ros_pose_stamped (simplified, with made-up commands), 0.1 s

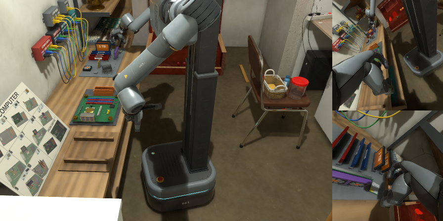R 266 -663 71, -11 -18 -98, 75 -66 3, 23, tips 17 19 107, 26 73 109, 6 44 75, -13 40 66. L 287 380 157, 0 0 -100, 1 100 0, 16, tips 17 -24 108, 26 -69 109, 6 -44 75, -13 -40 66. Base. Camera 365 1248 872, -18 -78 -60, -97 23 0
right_pose: {position: {x: 0.2660, y: -0.6634, z: 0.0706}, orientation: {x: 0.907, y: 0.409, z: -0.087, w: 0.058}}
right_gripper: {position: 0.0230}
right_thumb: {thumb_x: 0.0169, thumb_y: 0.0189, thumb_z: 0.1074}
right_index: {index_x: 0.0264, index_y: 0.0731, index_z: 0.1089}
right_middle: {middle_x: 0.0056, middle_y: 0.0438, middle_z: 0.0746}
right_ring: {ring_x: -0.0131, ring_y: 0.0400, ring_z: 0.0662}
left_pose: {position: {x: 0.2869, y: 0.3803, z: 0.1570}, orientation: {x: 0.003, y: 1.000, z: -0.001, w: 0.000}}
left_gripper: {position: 0.0160}
left_thumb: {thumb_x: 0.0173, thumb_y: -0.0238, thumb_z: 0.1077}
left_index: {index_x: 0.0260, index_y: -0.0689, index_z: 0.1091}
left_middle: {middle_x: 0.0056, middle_y: -0.0437, middle_z: 0.0747}
left_ring: {ring_x: -0.0131, ring_y: -0.0400, ring_z: 0.0662}
base: {forward: 0.0000, left: 0.0000, turn_left: 0.000}

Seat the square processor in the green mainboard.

right_pose: {position: {x: 0.2659, y: -0.6645, z: 0.0545}, orientation: {x: 0.906, y: 0.409, z: -0.088, w: 0.062}}
right_thumb: {thumb_x: 0.0169, thumb_y: 0.0195, thumb_z: 0.1074}
right_index: {index_x: 0.0260, index_y: 0.0732, index_z: 0.1089}
right_middle: {middle_x: 0.0056, middle_y: 0.0438, middle_z: 0.0747}
right_ring: {ring_x: -0.0133, ring_y: 0.0406, ring_z: 0.0660}
left_pose: {position: {x: 0.2866, y: 0.3807, z: 0.1571}, orientation: {x: 0.003, y: 1.000, z: -0.001, w: 0.000}}
left_gripper: {position: 0.0163}
left_thumb: {thumb_x: 0.0172, thumb_y: -0.0239, thumb_z: 0.1077}
left_index: {index_x: 0.0256, index_y: -0.0690, index_z: 0.1091}
left_middle: {middle_x: 0.0056, middle_y: -0.0437, middle_z: 0.0743}
left_ring: {ring_x: -0.0132, ring_y: -0.0400, ring_z: 0.0663}
